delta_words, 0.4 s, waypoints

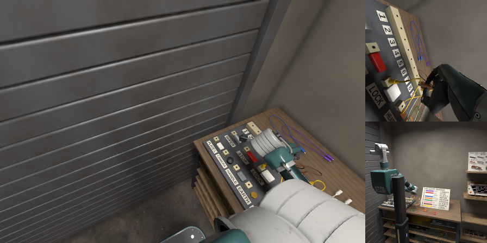R 402 597 253, 38 84 -39, 73 -1 68, 1, tips 16 35 106, 19 56 107, 7 45 62, -10 43 55, -22 42 51. Base. Head -25 52. Camera 1593, 0 79 62, 100 0 0

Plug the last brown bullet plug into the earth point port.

R left 68 up 2 near 35 tipnear 11 ccw 12 tipright 12 close 1t503517490i503484490m500500500r500500500l500500501 B500500500 E500500
